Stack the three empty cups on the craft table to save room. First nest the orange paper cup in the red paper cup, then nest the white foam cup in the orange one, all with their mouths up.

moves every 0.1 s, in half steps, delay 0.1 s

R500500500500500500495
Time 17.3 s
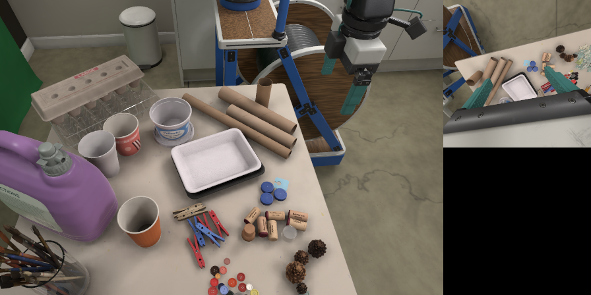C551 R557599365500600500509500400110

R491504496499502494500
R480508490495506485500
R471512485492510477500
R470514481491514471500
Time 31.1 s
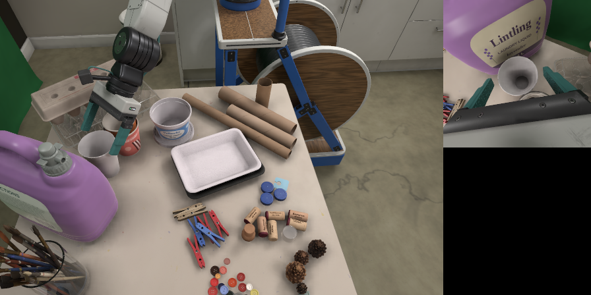C551 R426641364455573448425500566105

R494510491
R497502496498500500497
hold
R500500502500500500497
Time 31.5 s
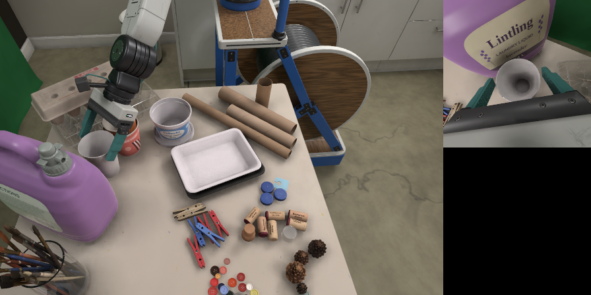C551 R425642363455572448425500566099

hold
R500500500500498500497
hold
R500500500500500500497
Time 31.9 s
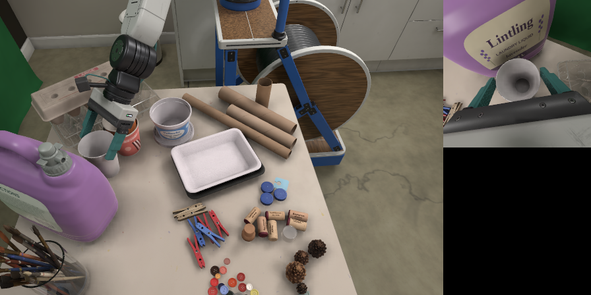C551 R425642363455573448424500565093

hold
R500498500500500500497
hold
R500500500500500500497
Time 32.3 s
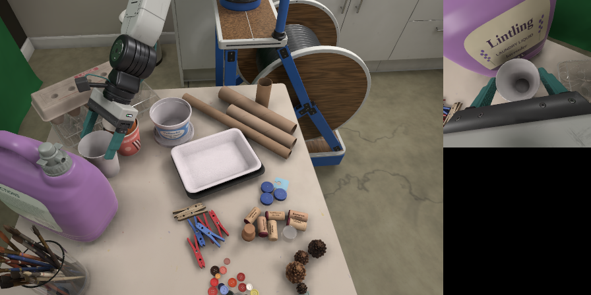C551 R425642363455573448424500565087

hold
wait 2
R500484502
R500466500500500500497
R500444500500500500496
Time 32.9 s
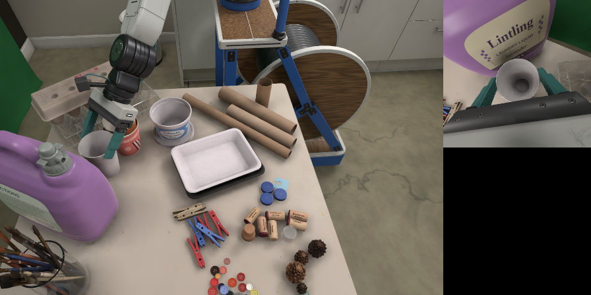C551 R425640363455573448424500565084

R500430500500500500508
R500414500
R500410502500500500508
R503410506
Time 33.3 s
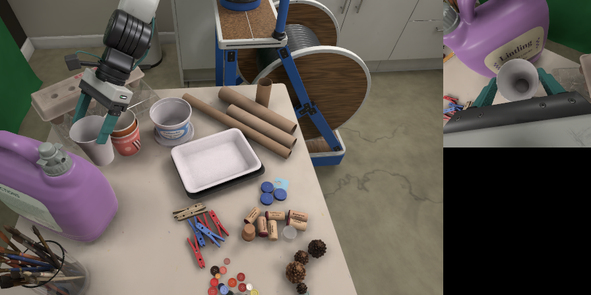C551 R425624363455572448424500565082

R506414511
R516434532
R524456554
R530476566
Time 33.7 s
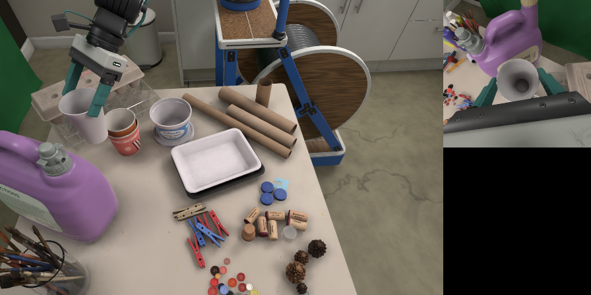C551 R428607368455572448424500565082

R532494565
R526502554
R517504538
R510504519
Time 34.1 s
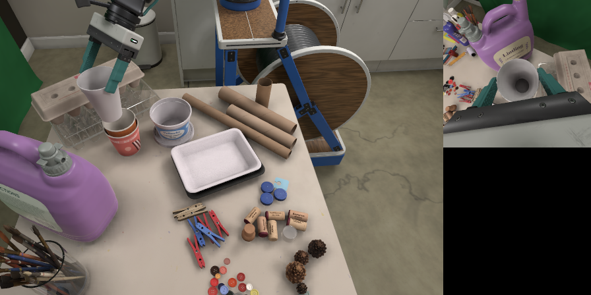C551 R434606381455572447424500565082

hold
hold
hold
R500516500
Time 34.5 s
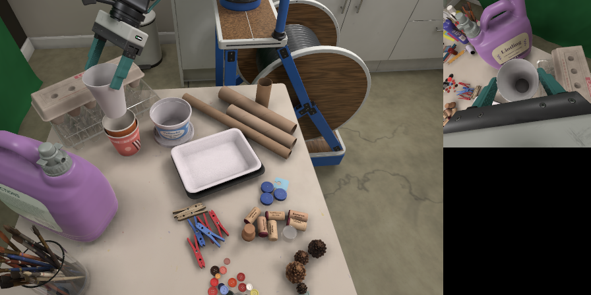C551 R435606382455572448424500565082

R500536500
R500554500
R500564500
R500568500
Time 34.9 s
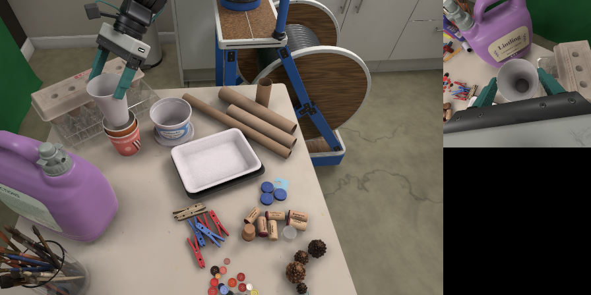C551 R435617382455573448424500565082

R500562500
R500548500
R500536502
R500524502
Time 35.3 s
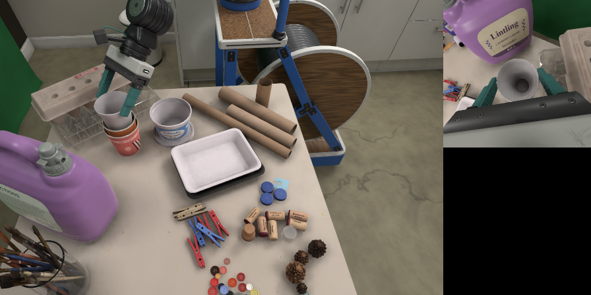C551 R435628382455572448424500565082

R500520500
hold
R500502500
hold
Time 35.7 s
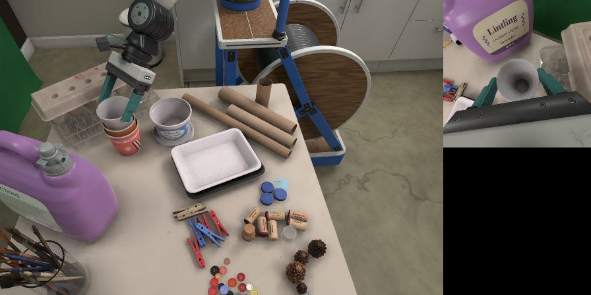C551 R435631382455572448424500565082

hold
R502500500500500500526
hold
hold
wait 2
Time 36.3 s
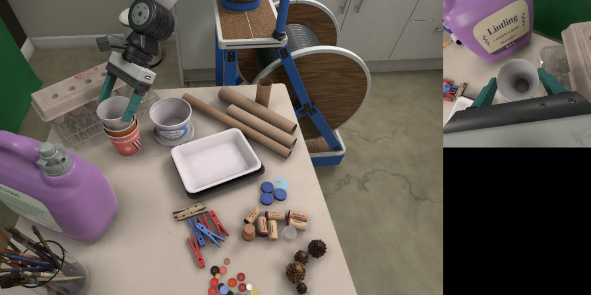C551 R435631382455572448424500565108

hold
R500490502
R501476504
R505456507
